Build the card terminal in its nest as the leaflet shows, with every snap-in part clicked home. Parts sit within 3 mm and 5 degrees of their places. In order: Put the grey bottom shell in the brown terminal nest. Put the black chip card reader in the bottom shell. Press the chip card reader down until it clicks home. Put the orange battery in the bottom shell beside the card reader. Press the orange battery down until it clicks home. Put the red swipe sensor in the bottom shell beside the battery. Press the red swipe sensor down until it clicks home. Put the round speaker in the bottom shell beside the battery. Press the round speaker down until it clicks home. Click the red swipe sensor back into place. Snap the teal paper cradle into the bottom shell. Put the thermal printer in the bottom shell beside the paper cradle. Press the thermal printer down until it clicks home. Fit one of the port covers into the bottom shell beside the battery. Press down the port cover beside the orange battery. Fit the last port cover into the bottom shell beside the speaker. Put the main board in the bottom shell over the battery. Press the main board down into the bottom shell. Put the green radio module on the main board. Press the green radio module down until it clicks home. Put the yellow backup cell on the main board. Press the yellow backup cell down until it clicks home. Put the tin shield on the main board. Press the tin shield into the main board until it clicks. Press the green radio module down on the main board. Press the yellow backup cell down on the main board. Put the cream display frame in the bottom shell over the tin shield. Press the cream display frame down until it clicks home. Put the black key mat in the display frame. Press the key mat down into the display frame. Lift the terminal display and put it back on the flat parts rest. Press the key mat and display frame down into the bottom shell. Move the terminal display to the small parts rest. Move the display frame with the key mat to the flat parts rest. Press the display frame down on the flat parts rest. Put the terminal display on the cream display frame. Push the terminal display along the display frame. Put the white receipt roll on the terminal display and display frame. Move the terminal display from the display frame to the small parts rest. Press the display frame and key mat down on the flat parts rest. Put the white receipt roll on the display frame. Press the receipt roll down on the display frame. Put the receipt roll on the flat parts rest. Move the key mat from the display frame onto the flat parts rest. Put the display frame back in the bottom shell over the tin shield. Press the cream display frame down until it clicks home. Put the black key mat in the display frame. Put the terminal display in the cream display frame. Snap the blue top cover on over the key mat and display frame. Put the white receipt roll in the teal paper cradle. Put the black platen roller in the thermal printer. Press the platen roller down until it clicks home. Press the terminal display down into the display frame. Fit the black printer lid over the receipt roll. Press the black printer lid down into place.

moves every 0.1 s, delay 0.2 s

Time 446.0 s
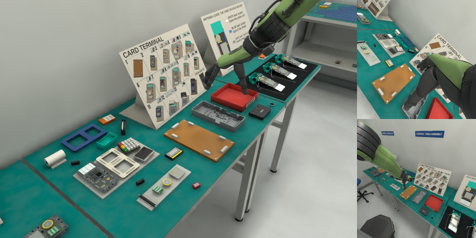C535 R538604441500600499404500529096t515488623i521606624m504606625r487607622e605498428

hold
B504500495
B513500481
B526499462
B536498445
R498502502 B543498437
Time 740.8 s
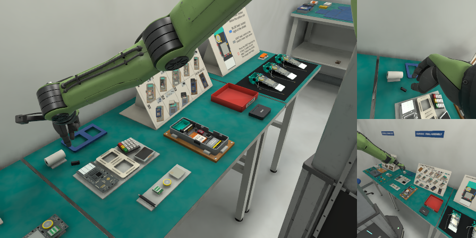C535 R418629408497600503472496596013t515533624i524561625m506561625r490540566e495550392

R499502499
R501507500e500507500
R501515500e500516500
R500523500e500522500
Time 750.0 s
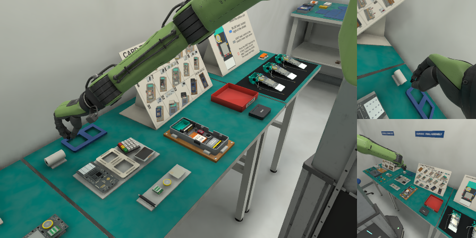C535 R419631415479597510404478515003t515537624i524555626m507555625r490543556e511547425

R516499483501483498500
R519500483501483497500
R520499483500482497500
R523500482500482497500
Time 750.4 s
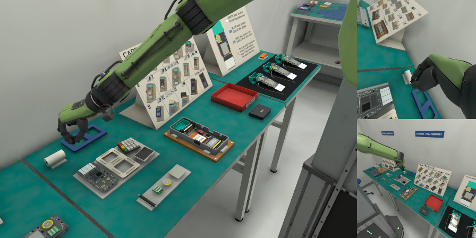C535 R425630409480598507402481490003t515537624i524555626m507555625r490543556e512542429

R524501482500483497500
R525501483499483497500
R527500483499483496500
R530500483498483496500
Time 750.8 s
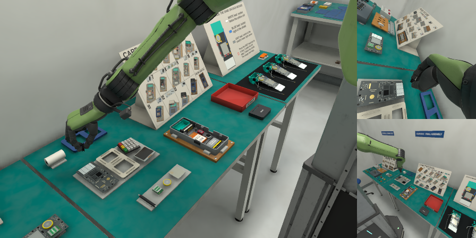C535 R435631402482598503407485465003t515537624i524555626m507555625r490543556e513537433

R531499482498483496500
R533499483498483496500
R533498484498484496500
R528498487498487496500
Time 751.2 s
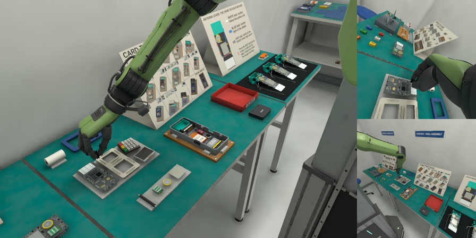C535 R447631395488599498418489444003t515537624i524555626m507555625r490543556e514532435

R521498491498490496500
R511499495
R504499498
hold
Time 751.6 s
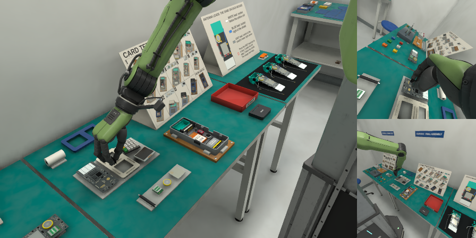C535 R459630390494600494430491429003t515537624i524555626m507555625r490543556e514527437

hold
R500500500
B495500501
B486500502
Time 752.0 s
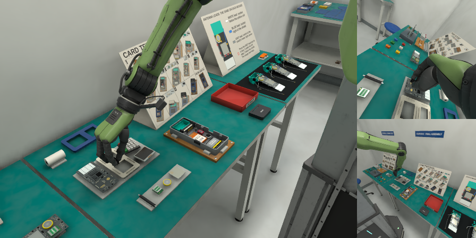C535 R460630390495600493431491428003t515537624i524555626m507555625r490543556e514526437

B476500504
B466500506
B457500508
B448500509
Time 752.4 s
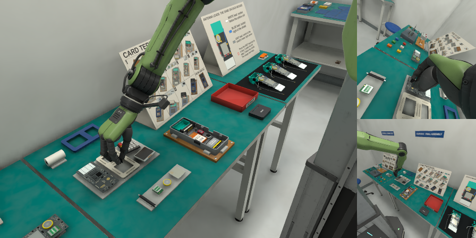C535 R463630392495600493431492428003t515537624i524555626m507555625r490543556e517526440

B442499510
B436499510
B432499509
B429499509
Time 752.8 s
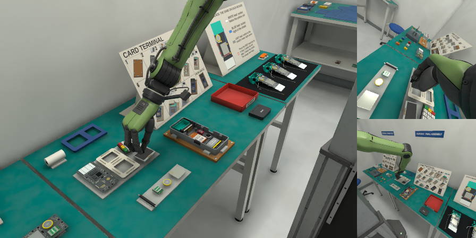C535 R478630403495600493432492427003t515537624i524555626m507555625r490543556e531526452

B428499510
B428499510
B430499509
B434499509
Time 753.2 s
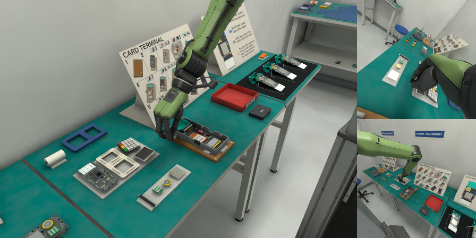C535 R499630418495600493435491425003t515537624i524555626m507555625r490543556e549527468

B439500508
B446500507
B453500508
B461500507
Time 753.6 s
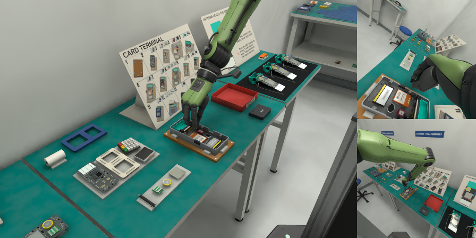C535 R518630434495600492437491423003t515537624i524555626m507555625r490543556e567527485

B470500505
B481500503
B491500501
hold
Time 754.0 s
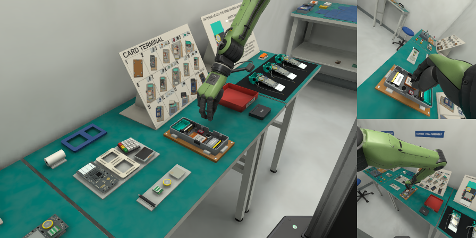C535 R530630444495600492438491422003t515537624i524555626m507555625r490543556e578527496

hold
hold
hold
hold
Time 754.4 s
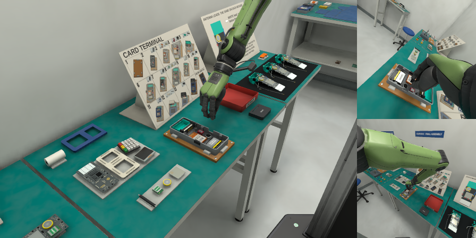C535 R531630445495600493438491422003t515537624i524555626m507555625r490543556e579527497

hold
hold
R501500500
R502500502
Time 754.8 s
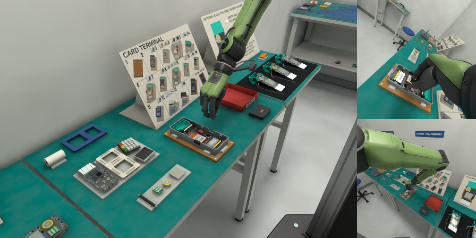C535 R531630445495600492438491422003t515537624i524555626m507555625r490543556e579527497

hold
R501500501
hold
hold
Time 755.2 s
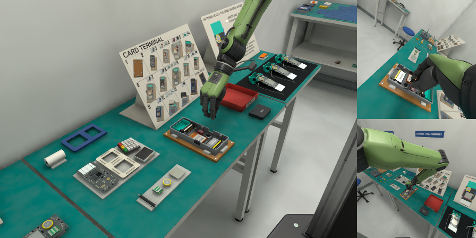C535 R531630445496600493438491422003t515537624i524555626m507555625r490543556e580526497

hold
R500505499e498505500
R500513500e498513500
R500522500e501522500
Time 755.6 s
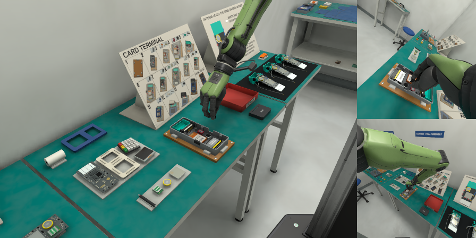C535 R531630445495600493438491422003t515537624i524555626m507555625r490543556e580527497

R499525500e502525500
R499523499e499523500
R500517499e497516500
hold
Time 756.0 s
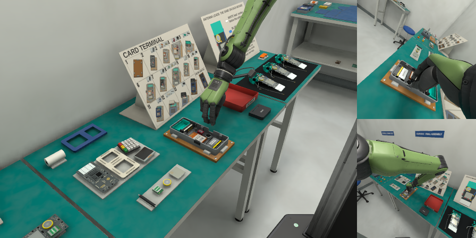C535 R531638446495600492438491422003t515537624i524555626m507555625r490543556e580534498

hold
hold
hold
hold
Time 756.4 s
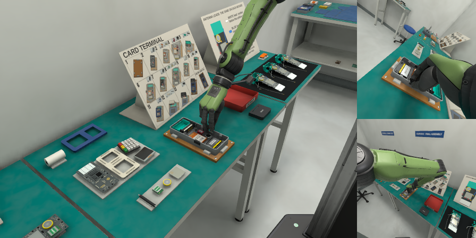C535 R531642445496600493438492422003t515537624i524555626m507555625r490543556e579538497

R500501501
R501501501500500499500
hold
hold
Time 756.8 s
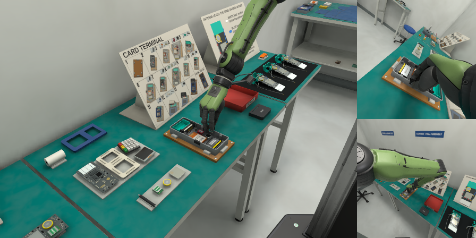C535 R531642446496600493438491422003t515537624i524555626m507555625r490543556e580538497

hold
R500500499
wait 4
R499501499
R500502499
R500503500
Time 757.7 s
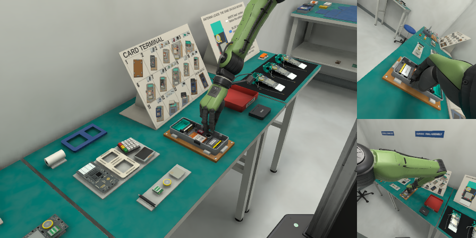C535 R532642445496600493438492422003t515537624i524555626m507555625r490543556e579538497

R500504500
R500499500e500499500
hold
hold
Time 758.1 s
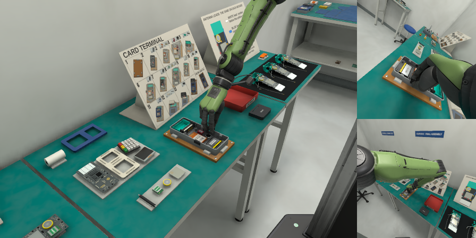C535 R531643445497600493438492422003t515537624i524555626m507555625r490543556e579540497

hold
hold
hold
hold
